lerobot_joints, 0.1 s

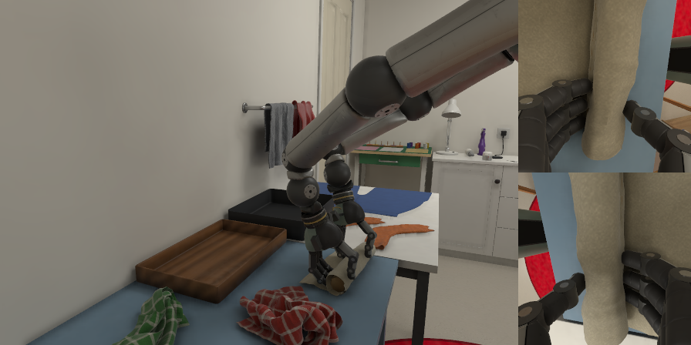R joints 54 18 -84 53 -75 -2 126, 455 -103 33, -34 22 -91, 93 -5 -36, 36, tips 0 -27 144, 23 25 146, 0 26 147, -23 26 147. L joints 63 4 -106 43 -67 16 129, 470 45 33, -36 -18 -91, -93 6 36, 36, tips 0 28 145, 23 -22 146, 0 -26 147, -23 -26 147. Torso joints 901. Camera 283 869 448, 43 -88 -19, -90 -44 0
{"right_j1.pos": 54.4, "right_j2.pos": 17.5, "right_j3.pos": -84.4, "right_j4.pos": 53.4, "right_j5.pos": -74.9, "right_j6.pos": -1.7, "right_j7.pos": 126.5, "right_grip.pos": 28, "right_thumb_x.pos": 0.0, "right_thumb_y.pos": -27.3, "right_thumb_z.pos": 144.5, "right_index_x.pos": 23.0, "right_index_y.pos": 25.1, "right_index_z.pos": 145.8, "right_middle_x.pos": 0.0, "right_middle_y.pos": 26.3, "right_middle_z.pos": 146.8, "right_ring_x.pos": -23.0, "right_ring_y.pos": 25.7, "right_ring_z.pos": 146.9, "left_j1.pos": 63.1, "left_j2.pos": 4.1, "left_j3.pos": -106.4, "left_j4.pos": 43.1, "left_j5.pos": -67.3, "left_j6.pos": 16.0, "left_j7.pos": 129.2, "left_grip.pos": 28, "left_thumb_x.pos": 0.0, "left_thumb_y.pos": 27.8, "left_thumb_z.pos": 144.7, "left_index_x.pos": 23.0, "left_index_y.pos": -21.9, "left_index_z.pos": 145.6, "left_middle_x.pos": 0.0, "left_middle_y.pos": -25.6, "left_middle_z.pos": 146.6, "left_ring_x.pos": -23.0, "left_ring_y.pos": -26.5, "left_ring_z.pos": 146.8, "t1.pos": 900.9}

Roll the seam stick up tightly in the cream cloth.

{"right_j1.pos": 54.4, "right_j2.pos": 17.3, "right_j3.pos": -84.6, "right_j4.pos": 53.1, "right_j5.pos": -74.8, "right_j6.pos": -2.0, "right_j7.pos": 126.6, "right_grip.pos": 17, "right_thumb_x.pos": 0.0, "right_thumb_y.pos": -5.2, "right_thumb_z.pos": 137.4, "right_index_x.pos": 23.0, "right_index_y.pos": 15.4, "right_index_z.pos": 143.7, "right_middle_x.pos": 0.0, "right_middle_y.pos": 15.3, "right_middle_z.pos": 143.8, "right_ring_x.pos": -23.0, "right_ring_y.pos": 13.8, "right_ring_z.pos": 143.9, "left_j1.pos": 63.0, "left_j2.pos": 4.0, "left_j3.pos": -106.5, "left_j4.pos": 43.0, "left_j5.pos": -67.1, "left_j6.pos": 15.8, "left_j7.pos": 129.2, "left_grip.pos": 17, "left_thumb_x.pos": 0.0, "left_thumb_y.pos": 9.7, "left_thumb_z.pos": 138.8, "left_index_x.pos": 23.0, "left_index_y.pos": -14.4, "left_index_z.pos": 143.9, "left_middle_x.pos": 0.0, "left_middle_y.pos": -15.0, "left_middle_z.pos": 143.9, "left_ring_x.pos": -23.0, "left_ring_y.pos": -15.5, "left_ring_z.pos": 143.8, "t1.pos": 900.6}
